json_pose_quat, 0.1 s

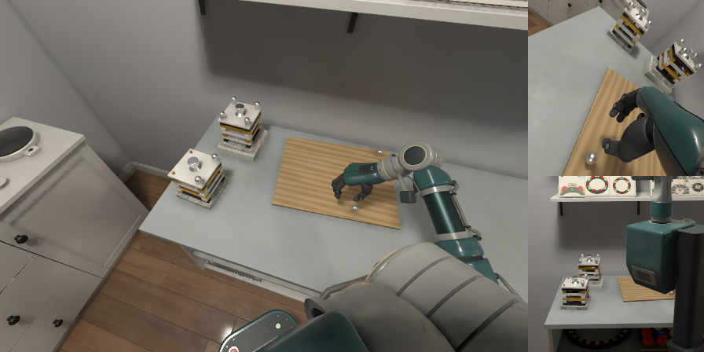R 315 -420 96, -1 1 -100, 71 70 0, 35, tips 15 22 124, 24 72 125, 6 72 126, -10 40 66, -21 39 60. Base. Head -26 54. Camera 116 -38 673, 53 -26 -81, -44 -90 0
{"arm": {"position": [0.315, -0.420, 0.096], "rotation": [0.007, -0.385, -0.923, -0.002], "gripper": 0.035, "thumb": [0.015, 0.022, 0.124], "index": [0.024, 0.072, 0.125], "middle": [0.006, 0.072, 0.126], "ring": [-0.010, 0.040, 0.066], "little": [-0.021, 0.039, 0.060]}, "base": [0.000, 0.000, 0.000], "head": [-0.459, 0.936]}

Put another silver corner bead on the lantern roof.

{"arm": {"position": [0.297, -0.450, 0.075], "rotation": [0.008, -0.381, -0.925, 0.002], "thumb": [0.015, 0.021, 0.124], "index": [0.024, 0.072, 0.126], "ring": [-0.010, 0.041, 0.067]}}
